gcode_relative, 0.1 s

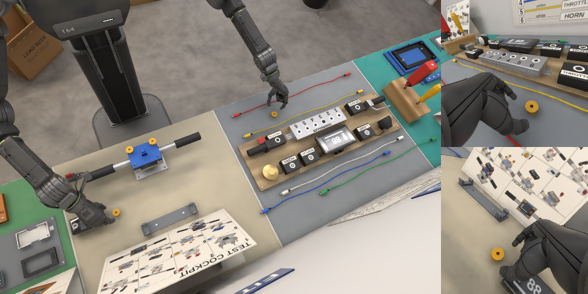R 600 -176 44, -7 24 -97, 97 26 -1, 26, tips 13 13 104, 13 65 105, 6 37 62, -8 34 55, -18 33 50. L 453 568 36, 39 -31 -87, -61 -80 1, 25, tips 12 -13 104, 13 -65 105, 6 -36 62, -8 -33 56, -18 -33 50. Base. Camera 869 12 1015, -32 25 -92, 43 90 9

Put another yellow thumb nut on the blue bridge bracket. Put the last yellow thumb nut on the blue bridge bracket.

T1 G91 G1 X-0.5 Y3.1 Z-5.0 A0.3 B-0.4 C-1.0 S25.6
T2 G91 G1 X2.4 Y-1.1 Z-2.0 A0.0 B0.0 C-4.0 S25.6
